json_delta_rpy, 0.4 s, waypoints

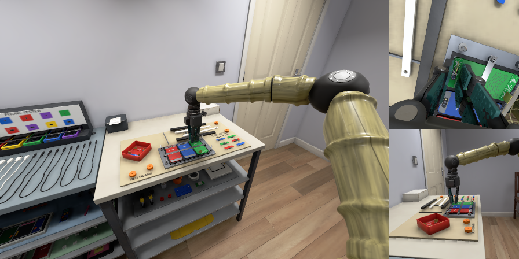R 798 -34 47, 0 0 -100, -93 -36 0, 16. Camera 141 -5 475, 87 -4 -50, -5 -100 0

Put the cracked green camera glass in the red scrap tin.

{"arm": {"position": {"x": 0.0, "y": -0.5, "z": 4.0}, "rotation": {"roll": 0.1, "pitch": 0.2, "yaw": -0.1}, "grip": 0.00}}
